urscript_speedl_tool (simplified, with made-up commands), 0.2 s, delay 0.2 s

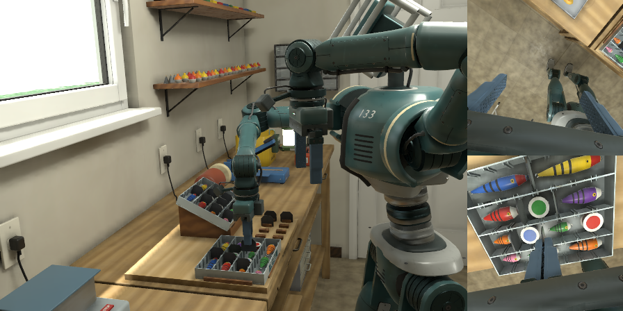R 16 513 1229, 0 100 0, 28 0 96, 1. L 130 227 874, 0 100 0, -8 0 100, 110. Base. Camera 603, -1 22 98, 100 5 0

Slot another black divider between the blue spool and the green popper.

right: speedl(in_tool([0.005, 0.001, 0.018, 0.00, 0.00, 0.00]), a=5)
right: rq_move(255)
left: speedl(in_tool([0.000, 0.000, 0.000, 0.00, 0.00, 0.00]), a=5)
left: rq_move(0)
set_base([0.000, 0.000, 0.00])
